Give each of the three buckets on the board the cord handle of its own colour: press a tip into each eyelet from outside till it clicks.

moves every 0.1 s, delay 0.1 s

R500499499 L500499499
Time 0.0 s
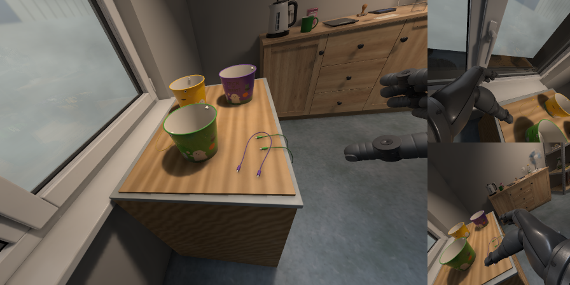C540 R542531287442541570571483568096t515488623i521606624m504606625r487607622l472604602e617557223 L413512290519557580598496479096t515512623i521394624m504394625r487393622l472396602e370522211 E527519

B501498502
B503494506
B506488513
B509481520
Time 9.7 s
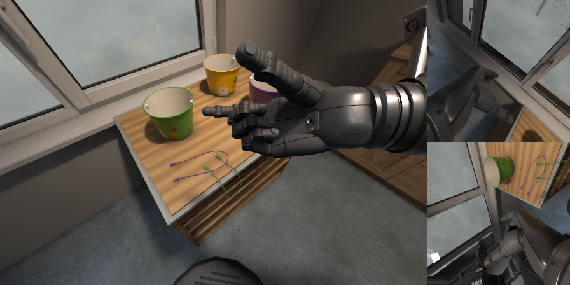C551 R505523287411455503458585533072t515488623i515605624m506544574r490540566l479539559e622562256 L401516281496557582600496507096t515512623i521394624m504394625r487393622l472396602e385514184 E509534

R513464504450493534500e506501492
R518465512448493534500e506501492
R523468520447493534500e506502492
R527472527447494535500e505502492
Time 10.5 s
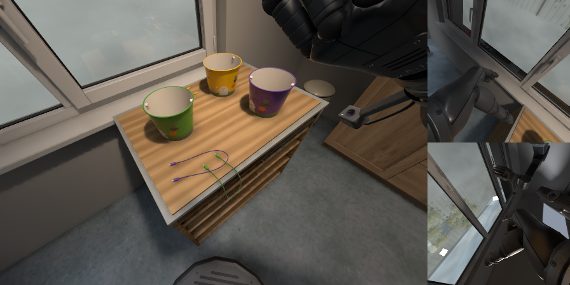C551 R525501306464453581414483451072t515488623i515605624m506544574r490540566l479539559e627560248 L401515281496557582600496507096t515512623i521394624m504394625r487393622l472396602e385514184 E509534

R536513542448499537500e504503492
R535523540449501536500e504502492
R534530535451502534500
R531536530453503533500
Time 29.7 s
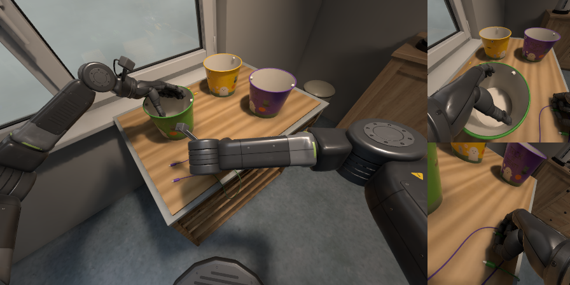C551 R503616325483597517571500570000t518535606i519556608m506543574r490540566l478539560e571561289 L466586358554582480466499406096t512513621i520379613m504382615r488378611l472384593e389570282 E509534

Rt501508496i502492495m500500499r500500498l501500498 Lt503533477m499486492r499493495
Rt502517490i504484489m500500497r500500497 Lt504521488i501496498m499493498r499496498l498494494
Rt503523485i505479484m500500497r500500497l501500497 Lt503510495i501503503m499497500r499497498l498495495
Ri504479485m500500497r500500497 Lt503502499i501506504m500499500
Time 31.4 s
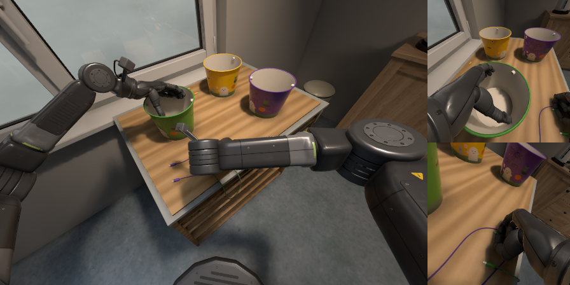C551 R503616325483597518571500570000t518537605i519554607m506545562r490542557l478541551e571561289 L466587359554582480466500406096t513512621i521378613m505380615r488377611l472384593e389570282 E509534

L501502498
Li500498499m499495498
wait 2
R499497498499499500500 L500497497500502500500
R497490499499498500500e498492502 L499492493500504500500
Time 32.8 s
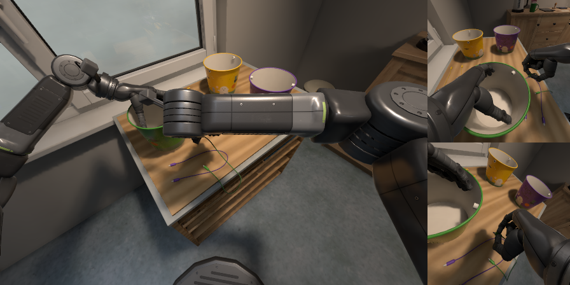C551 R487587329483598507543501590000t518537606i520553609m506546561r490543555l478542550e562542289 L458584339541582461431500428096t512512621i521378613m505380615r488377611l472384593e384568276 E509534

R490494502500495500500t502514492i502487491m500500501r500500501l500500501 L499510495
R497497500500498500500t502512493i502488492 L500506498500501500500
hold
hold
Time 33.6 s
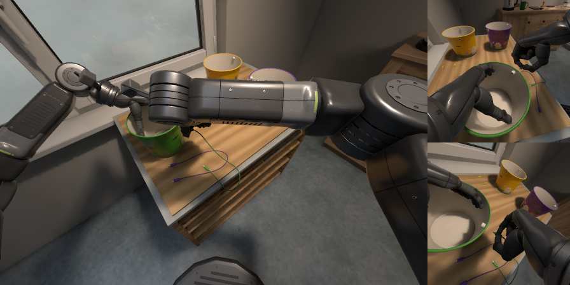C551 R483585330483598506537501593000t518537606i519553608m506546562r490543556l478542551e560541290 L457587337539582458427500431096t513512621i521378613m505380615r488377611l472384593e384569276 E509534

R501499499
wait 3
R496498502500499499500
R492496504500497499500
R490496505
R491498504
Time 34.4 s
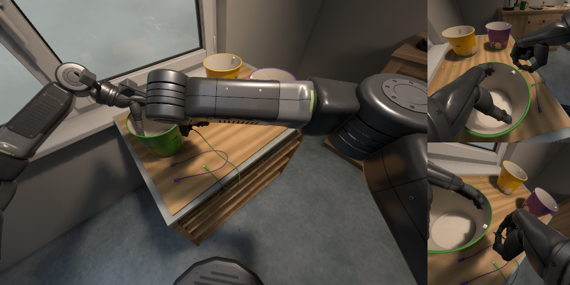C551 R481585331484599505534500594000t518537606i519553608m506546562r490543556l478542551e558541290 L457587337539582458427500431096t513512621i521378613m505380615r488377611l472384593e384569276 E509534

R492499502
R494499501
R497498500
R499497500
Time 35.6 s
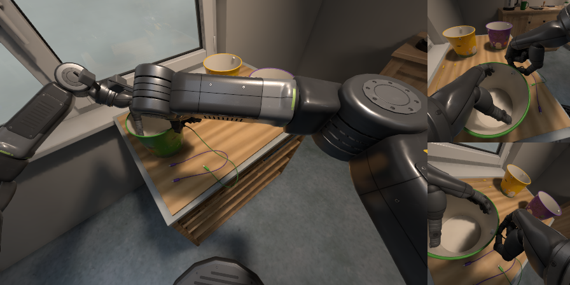C551 R476584334484599505534500594000t516537606i519554608m506546562r490543556l478542551e552541290 L456587338540582459428500431096t512513621i520378613m504380615r488378611l472384593e383569276 E509534

Rt506524483
R495499500
hold
hold
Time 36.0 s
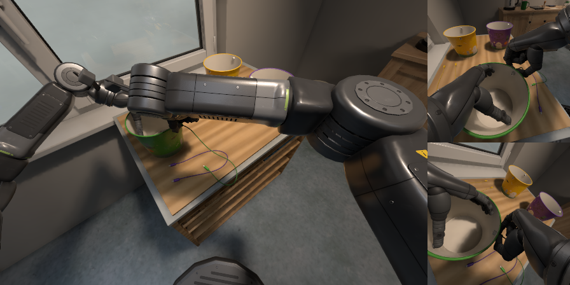C551 R474584334484599505534500594000t516538606i519554608m506546562r490543556l478542551e551541290 L456587338540582459428500430096t511513621i520379613m504381615r488378611l472384593e383569276 E509534

hold
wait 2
R497499499
R499499498
R502499497
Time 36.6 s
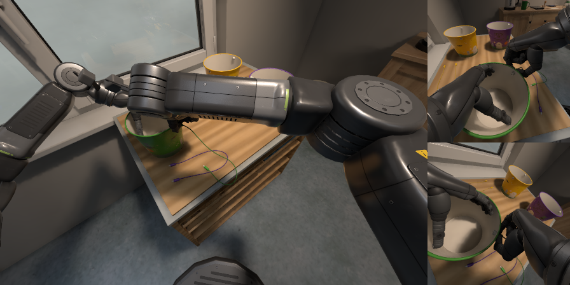C551 R475584334484599505534500594000t516538606i519554608m506546562r490543556l478542551e551542290 L456587338540582459428500430096t511513621i520379613m504381615r488378611l472384593e383569276 E509534

R504499497500500500500
R506498497
R505498498
hold
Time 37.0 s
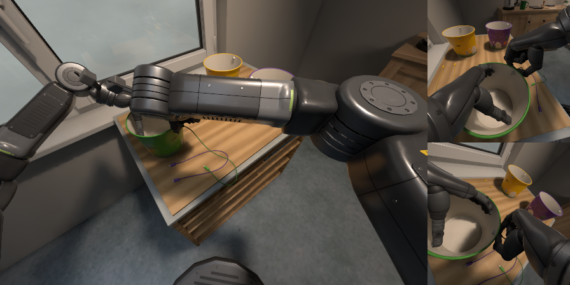C551 R476585333484599505534501594000t518537606i519553609m506546562r490543556l478542551e553542290 L457587337539582458427500431096t513513621i520379613m504381615r488378611l472384593e384569276 E509534

hold
hold
hold
hold
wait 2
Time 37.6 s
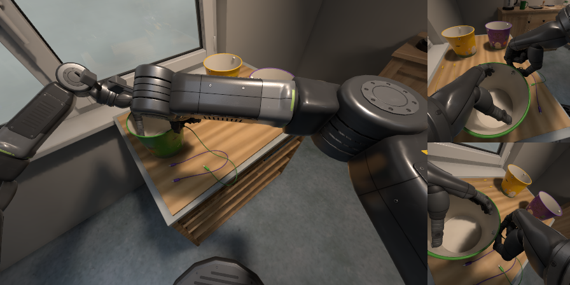C551 R476585333484599505534500594000t518537606i519553609m506546562r490543556l478542551e553542290 L457587337539582458427500431096t513513621i520379613m504380615r488378611l472384593e384569276 E509534

hold
hold
hold
hold
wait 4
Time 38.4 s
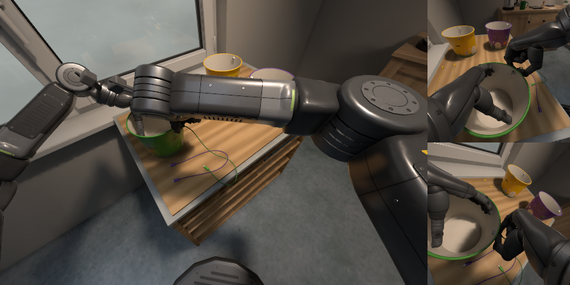C551 R476585333484599505534500594000t518537606i519553609m506546562r490543556l478542551e553542290 L457587337539582458427500431096t513513621i520378613m504380615r488378611l472384593e384569276 E509534

hold
Rt502516490i503485490
Rt500503499i500497499
Rt500499500i500501500
Rt500499500
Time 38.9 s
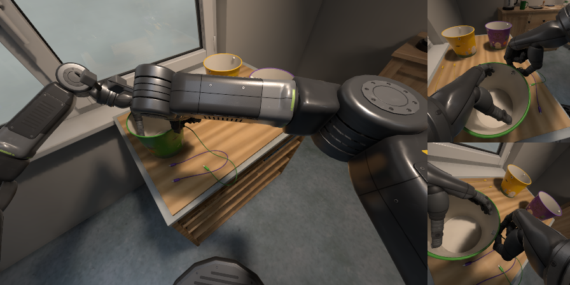C551 R476584333484599505534500594000t517536607i519554609m506546562r490543556l478542551e553541290 L457587337539582458427500431096t513513621i520378613m504380615r488378611l472384593e384569276 E509534

Rt500498499i500502499
Rt500498499i500502499
Rt500493500i499509499m500499503r500498502l501499502
Rt500492500i499509499m500499506r500498504l500499502
Rt500496500r500498507l501498505
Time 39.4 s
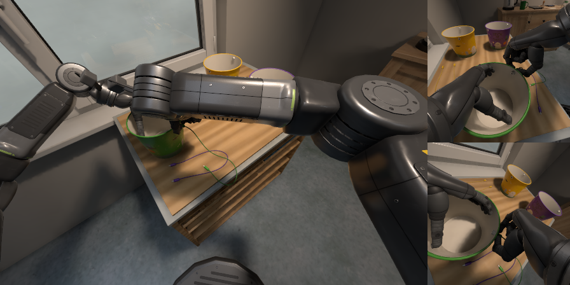C551 R476584333484599505534500594007t517531606i518561608m506545564r490542557l478542552e553542290 L457587337539582458427500431096t513513621i520378613m504380615r488378611l472384593e384569276 E509534

Rm500500506l501497504
Rt500501500m500500505l501499505
Rt500501500m500499505r500500502l500499504
Ri500499500r500500502l500500502
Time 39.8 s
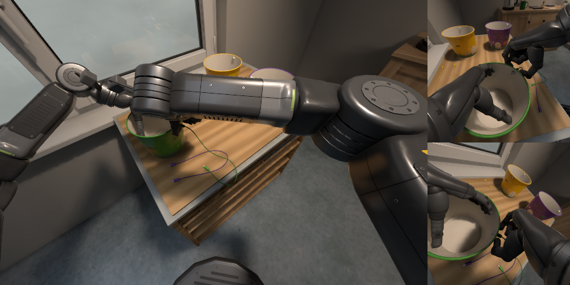C551 R476584333484599505534500594011t517529606i518565608m506544572r490541563l479539558e553542290 L457587337539582458427500431096t513513621i520378613m504380615r488378611l472384593e384569276 E509534

Rr500500502l500500501
hold
R501498499
R502494499
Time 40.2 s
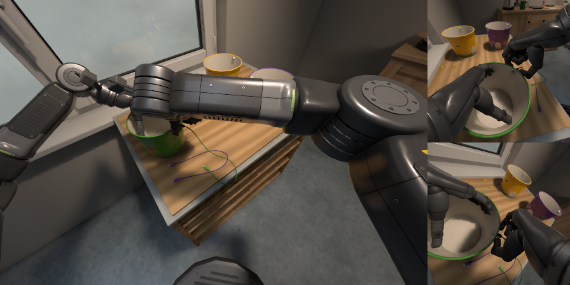C551 R476584333484599505534500594010t517529606i518564608m506543574r490541566l478539559e553542290 L457587337539582458427500431096t513513621i520378613m504380615r488378611l472384593e384569276 E509534

R504488498e502488499
R507484495500501500500e506479497
R513486489500503500500e509480497
R519496482501507501500e515490498 L501501499500501500500
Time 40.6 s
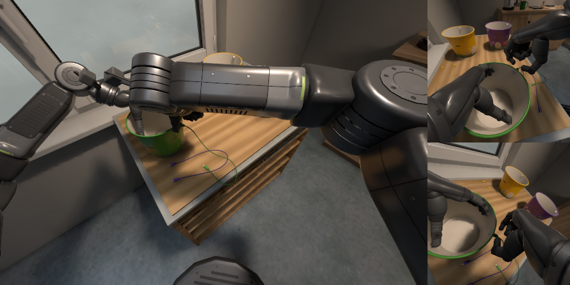C551 R479579331484599506535500593010t517529606i518564608m506543574r490541566l478539559e556535289 L457587337539582458427500431096t514513621i520378613m504380615r488378611l472384593e384569276 E509534

R523516474501512502500e516505501 L501501499500503500500
R525533468501515503500e515515502 L500499499500507500500
R525544464501517503500 L500498499500514499500
R525545464502517503500 L499497499500521499500
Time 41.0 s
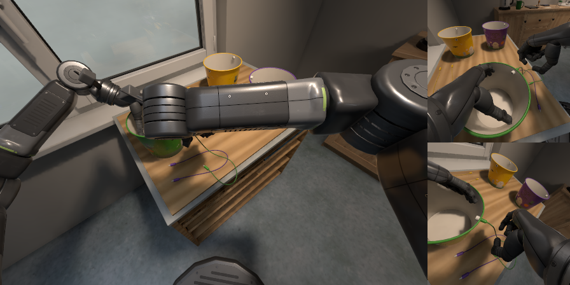C551 R488590320482598511552500585010t517529606i518564608m506543574r490541566l478539559e562539289 L456587337535582455421500439096t513512621i520378613m504380615r488378611l472384593e386570279 E509534

R521545468502515502500 L499497499500527499500
R516537477501511501500 L499497500500530500500
R509527485500507500500e498516501 L499498500500532500500
R505515492500504500500 L499498500500531500500
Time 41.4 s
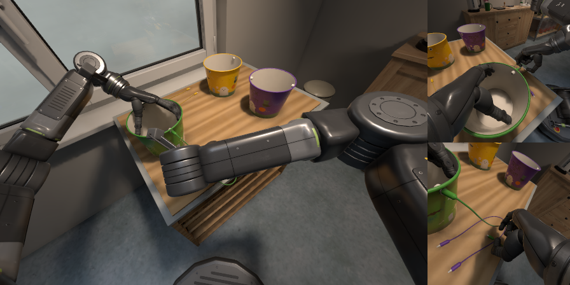C551 R494606310482597516566500575010t517529606i518564608m506543574r490541566l478539559e563549290 L455586337516582444403501474096t512512621i520378613m504380615r488378611l472384593e398569290 E509534

R502506496 L499499500500529501500e534486526
R501501498500500500500 L499499500500524501500e526482520
L499499500500517501500e518483512
L499499499501510500500
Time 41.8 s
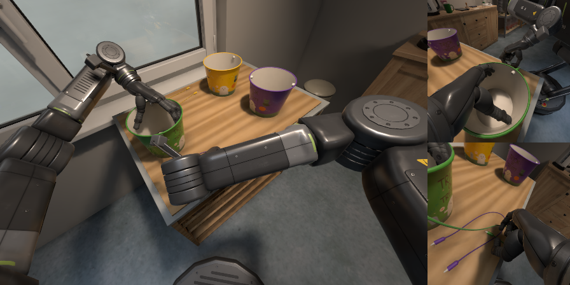C551 R494607309482597516567500575010t517529606i518564608m506543574r490541566l478539559e563550290 L453586337496582442400500507096t512512621i520378613m504380615r488378611l472384593e409563297 E509534

L500499499
L501500499
hold
hold
hold
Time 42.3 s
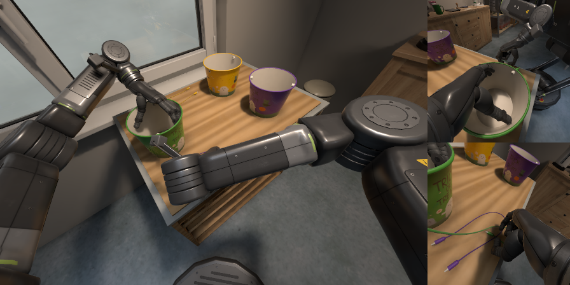C551 R494607309482597516567500575010t517529606i518564608m506543574r490541566l478539559e563550290 L453586337494582443401500511096t513512621i520378613m504380615r488378611l472384593e410562298 E509534

hold
R500502502
R498505505
R497509508
R496511509500501501500
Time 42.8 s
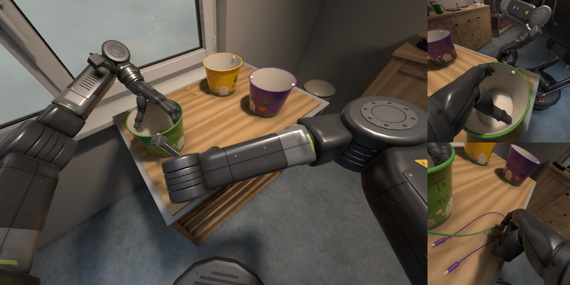C551 R494609311482597516567500575010t517529606i518564608m506543574r490541566l478539559e562551290 L453586337494582443401500511096t513512621i520378613m504380615r488378611l472384593e410562298 E509534

R497512507
R498512504
R499510501
R500506500e500509500
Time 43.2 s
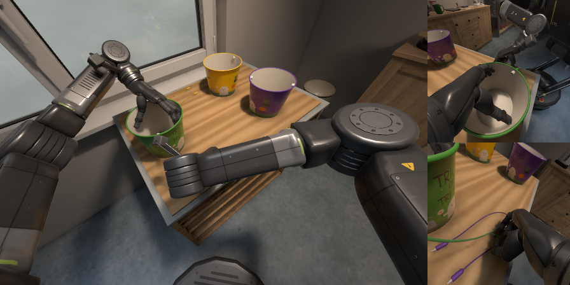C551 R493614314482597516567500574010t517529606i518564608m506543574r490541566l478539559e561554290 L453586337494582443401500511096t513512621i520378613m504380615r488378611l472384593e410562298 E509534

Re501507500 Le501497501
hold
hold
hold
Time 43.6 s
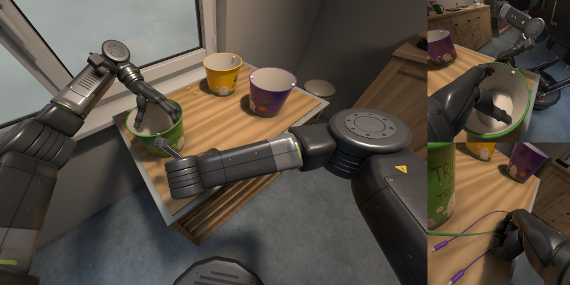C551 R493615314482597516567500574010t517529606i518564607m506543574r490541566l478539559e561556290 L453586337494582443401500511096t513512621i520378613m504380615r488378611l472384593e409561298 E509534

Rt500502500i500498500 Lt502511497i501509507m500508507r499509507l499506505
Rt500505500i500496500 Lt502490503i501517510m500514509r499515511l500511509
Ri500496500 Lt502471504i500523510m500517507
Ri500496501 Lt502456502i499525506m500516503
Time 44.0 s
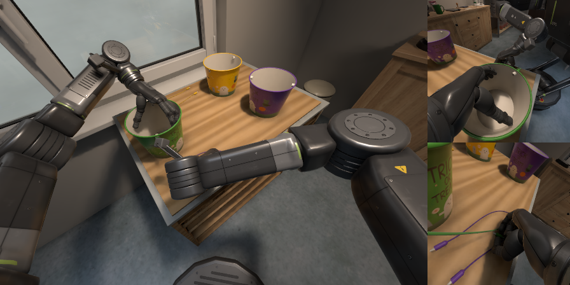C551 R493615314482597516567500574005t517533606i518561607m506543574r490541566l478539559e561556290 L453587337494582443401500511094t514503624i521395623m504393624r487390620l472393601e409561298 E509534

Rt500502500i500496501 Lt502466499i500518503m500510501
Ri500495500 Lt500532494i501491499m500495501
Rt500502500i501495500 Lt500539498
Rt500503500i501495500 Lt500517499i500499500m500507500r500514500l500510505
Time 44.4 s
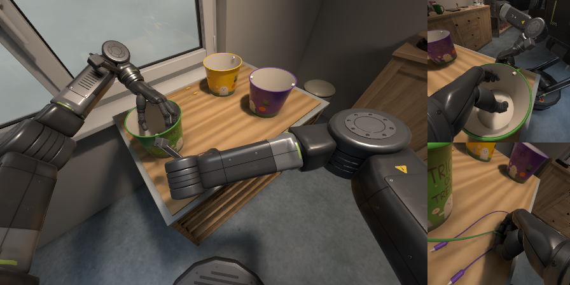C551 R493615314482597516567500574000t517535606i519556608m506543574r490541566l478539559e561556290 L453587337494582443401500511095t515506624i521397624m504395625r487393622l472395602e409561298 E509534

R501499499t500499500i500498500 Lt500499501i500504501m500506500r500509500l500506503
Rt501506496i501493496m500500499r500500499 Lt500501500i500499500m500499500r500499500l500499500
Rt502516490i503485490m500500497r500500497l501500498 Lt500509499i500492499m500490500r500490499l500494497
Rt504524483i505479483 L501495499i500493499l500495497
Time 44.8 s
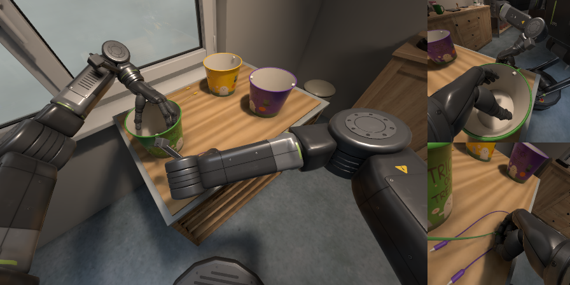C551 R493615314482597516567500574000t518536606i519554608m507543572r490541564l478539559e561556290 L453587337494582443401500511096t515509624i521397625m504397625r487396622l472397603e409561298 E509534

Ri505478483m500500497r500500497l501501497 L501490498500499500500
Rt503523484m500500497r500500497 L501483498500495500500e495490498
Rt502520487i504481486m500500497l501501498 L501477498500489501500e486485494
Rt503521487m500500497r500500497l500500498 L501476498500481501500e477488488
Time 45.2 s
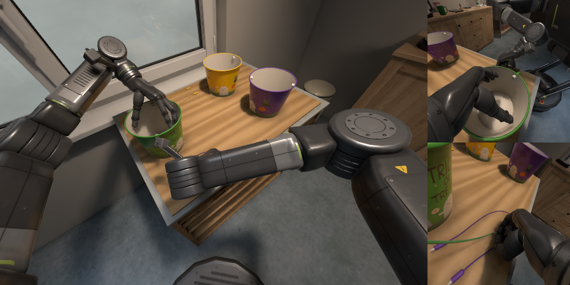C551 R493615314482597516567500574000t518537606i519554608m507544569r490541561l479540556e561556290 L453581337498582443400500504096t515513623i521395624m504393625r487393621l472395602e407558297 E509534

R500499499i505480485m500500497l500500498 L503481498500474500500e469496481
Rt503522485i505478483m500500497r500501497l500500498 L503488498500469500500
Rm500500497l500501498 L503493498500467500500
Rt504523484i506477481m500501498r500501498l500501498 L503497498500466500500
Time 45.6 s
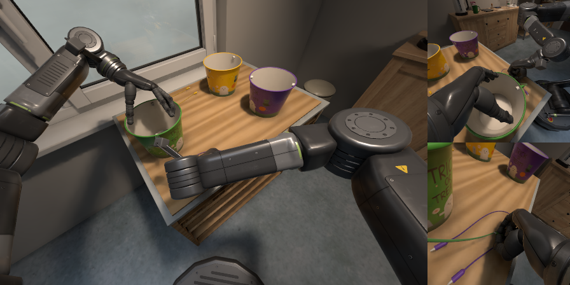C551 R493614314482597516567500574000t517538605i519554609m507544565r490541558l479540553e561556290 L455576337519582446406499465096t515513623i521395625m504393625r487393621l472395602e393557288 E509534

Rm500501498r500501498 L503498499500466499500
Rl500501499 L503499499500466499500
L503499499500466500500
L504499499501466500500
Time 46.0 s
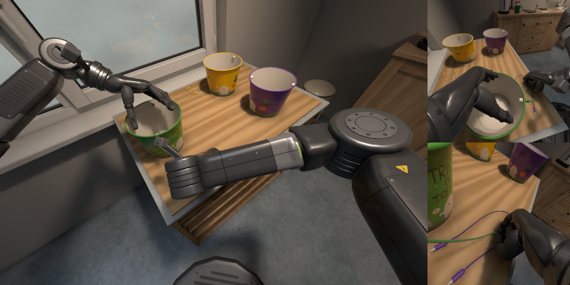C551 R493614314482597516567500574000t517538605i519554609m507545563r490542556l478542551e562556290 L457576337542582461432499426096t515513623i521395625m504393625r487393621l472395602e381557275 E509534

L504498500501466500500
L503499501500466500500
L503498501500466500500
L503499501500467500500
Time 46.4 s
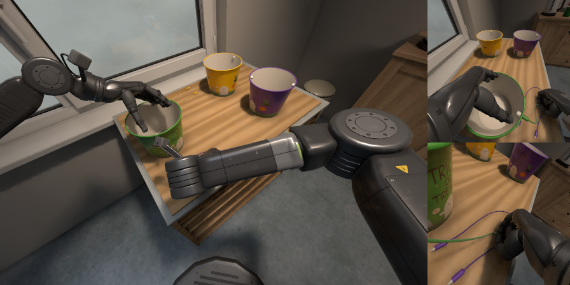C551 R493615314482597516567500574000t517538606i519554609m507545563r490542556l478542551e562556290 L458576339555582484473500404096t515513623i521395625m504393625r487393621l472395602e374555265 E509534

L503499501500467500500
L503499501500466500500
L503499502500466500500
L502499503500466500500
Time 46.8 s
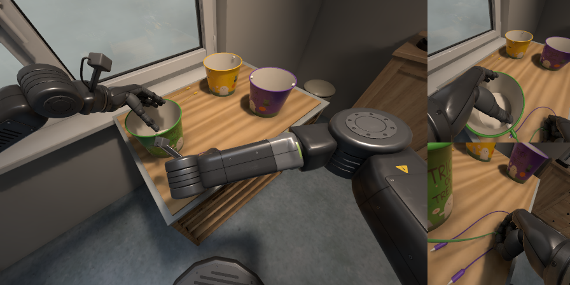C551 R493615314482597516567500574000t517538606i519554609m507545563r490542556l478542551e562556290 L459576341556582510518500402096t515513623i521395625m504393625r487393621l472395602e374554266 E509534

L501500503500466500500e513500523
L501503503500467500500
L501508503500468500500
L501515502500472500500
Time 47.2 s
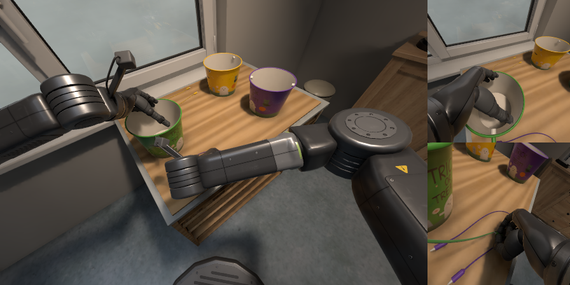C551 R493615314482597516567500574000t517538606i519554609m507545563r490542556l478542551e562556290 L459577343546582534560500420096t515513623i521395625m504393625r487393621l472395602e381555276 E509534

L501520501500479500500
L501518500500488501500
L500515499499494501500
L501507499
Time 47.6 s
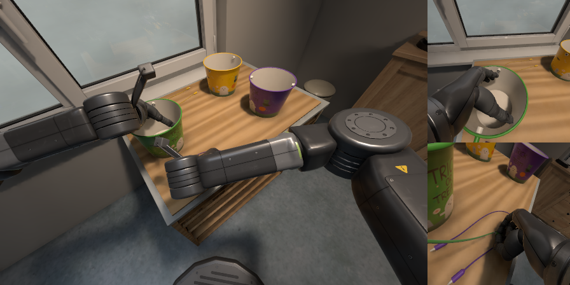C551 R493615314482597516567500574000t517538606i519554609m507545563r490542556l478542551e561556290 L459585344538582543575500434096t515513623i521395625m504393625r487393621l472395602e386559281 E509534

L501503499
hold
hold
hold
Lt500504498i500495497m500496498r500496498l500496498
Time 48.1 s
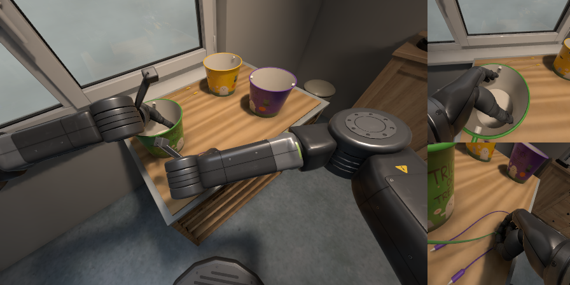C551 R493615314482597516567500574000t517538606i519554609m507545563r490542556l478542551e561556290 L459586344538582543575500434096t515513623i521395625m504393625r487393621l472395602e386559282 E509534

Lt500510495i500486493m500491495r500490495l500491494
Lt500513492i500489493m500487492r500486491l499488491
Lt497514491i500484489m500486490r501490493
Rt503522485i505478483r499501499l500500499 Lt498514491m500488491l499493494
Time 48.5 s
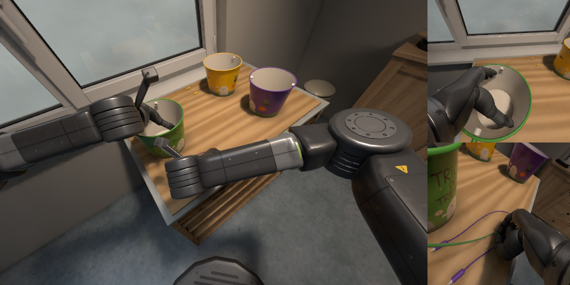C551 R493615314482597516567500574000t517538606i519554609m507545563r490542556l478542551e561556290 L459586344538582543575500434096t513517619i521383618m504384619r487381614l473386595e386559282 E509534

Rt502518489i504481487m500501499 Lt501518489m500488492r500492495l499494495
Rt502514492i503485490m500501498r500501499l500501499 L500499500t503522486i501493495m500487493r500492494l498494494
Rm500501499 Lt504526483i501493495m500486493r499492494
Rt502516490i503483488l501500500 Lt505529480i501493495m500486492r499492494l498494494
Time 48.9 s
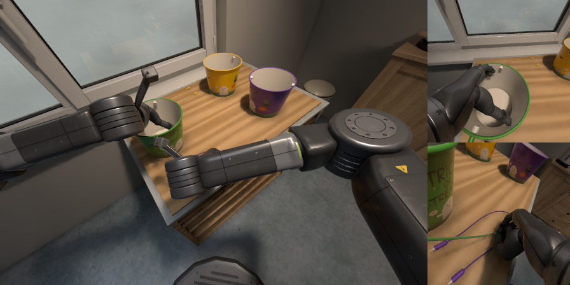C551 R493615314482597516567500574000t517537606i519554609m507546561r490543555l478543550e561556290 L459586344538582543575500434096t512513621i520380614m504382615r488378611l472384593e386559282 E509534

Rt503519489i504481486m500500501 Lt505533478i501492496m499485492r499491495l498493493
Rt503521486i504479483r500500501 Lt504526484i501495498m500490496r499494497
Rt504522485i505478482 Lt503514492i501501501m500495499r499496498l498495495
L500501499t503507497i500503502m500498500r499497499
